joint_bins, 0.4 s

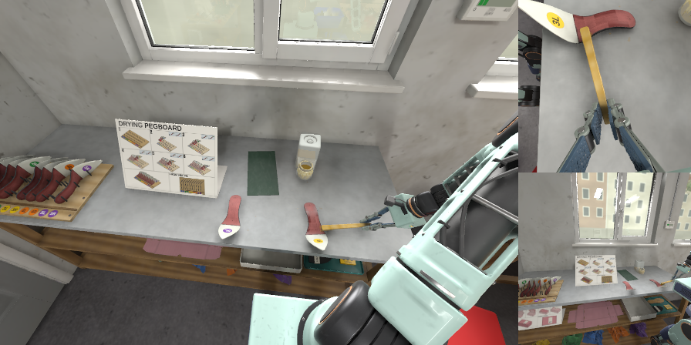R joints 44 52 0 104 35 42 5, 412 -221 38, 13 40 -91, 97 14 21, 13. Torso joints 407. Base. Head 6 49. Camera -2 143 761, 66 7 -75, 10 -99 0

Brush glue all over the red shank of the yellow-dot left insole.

126 122 131 140 131 121 127 17 128 128 128 128 128 128
